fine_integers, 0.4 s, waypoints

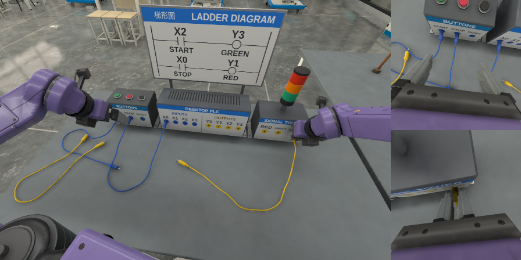R 621 -178 866, 48 10 -87, 20 -98 0, 14. L 410 422 954, 49 9 -87, 17 -98 0, 94. Base. Head 20 48. Camera 125 27 1352, 63 22 -75, 33 -94 0
62090,-17774,86639,-29759,-2996,-7755,1410,41042,42177,95382,-29799,-2590,-8012,9400,0,0,0,3408,8447

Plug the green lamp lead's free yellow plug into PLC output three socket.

61244,-17590,88032,-29757,-3029,-7742,2642,41009,42161,95408,-29795,-2590,-8018,9400,-14,0,-1,3405,8442
